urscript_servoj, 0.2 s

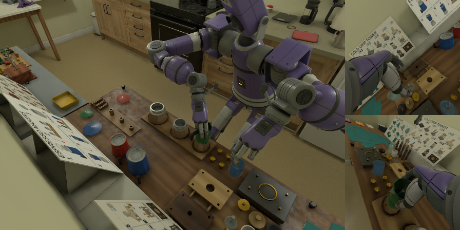R joints 108 28 -94 126 49 -57 62, 382 94 134, -8 16 -98, 66 75 7, 58, tips 12 10 124, 25 82 125, 6 83 125, -10 43 55. L joints 91 81 -37 120 78 -85 35, 460 340 303, 0 -1 -100, -100 0 0, 75, tips 15 -2 124, 24 -92 126, 6 -91 125, -10 -41 66. Torso joints 415. Base. Camera 865 512 832, -42 -58 -70, -81 59 0
servoj([1.8889, 0.4940, -1.6353, 2.2047, 0.8517, -0.9926, 1.0856]) # right
rq_move(101) # right
set_thumb([0.012, 0.010, 0.124]) # right
set_index([0.025, 0.082, 0.125]) # right
set_middle([0.006, 0.083, 0.125]) # right
set_ring([-0.010, 0.043, 0.055]) # right
servoj([1.5861, 1.4133, -0.6372, 2.0924, 1.3680, -1.4912, 0.6147]) # left
rq_move(57) # left
set_thumb([0.015, -0.002, 0.124]) # left
set_index([0.024, -0.092, 0.126]) # left
set_middle([0.006, -0.091, 0.125]) # left
set_ring([-0.010, -0.041, 0.066]) # left
set_torso([0.415])
set_base([0.000, 0.000, 0.0000])

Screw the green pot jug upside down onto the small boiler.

servoj([1.8809, 0.4958, -1.6372, 2.1986, 0.8532, -0.9840, 1.0811]) # right
rq_move(141) # right
set_thumb([0.018, 0.057, 0.110]) # right
set_index([0.022, 0.058, 0.121]) # right
set_middle([0.006, 0.059, 0.118]) # right
rq_move(58) # left
set_thumb([0.015, -0.001, 0.124]) # left
set_index([0.024, -0.091, 0.126]) # left
set_ring([-0.010, -0.041, 0.065]) # left
set_base([0.000, 0.000, -0.0002])
